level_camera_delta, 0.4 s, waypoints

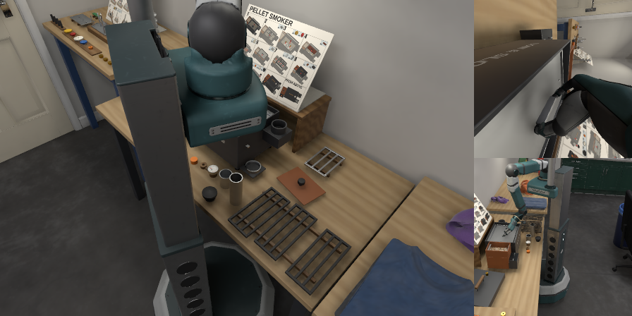R -14 741 1025, 52 69 51, -69 -1 72, 43, tips 17 7 125, 16 85 125, 6 45 63. Base. Camera 1658, 1 70 71, 100 -1 0

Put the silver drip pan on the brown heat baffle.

R500510499500500500485t499532495i502468494m500500500 B500500500
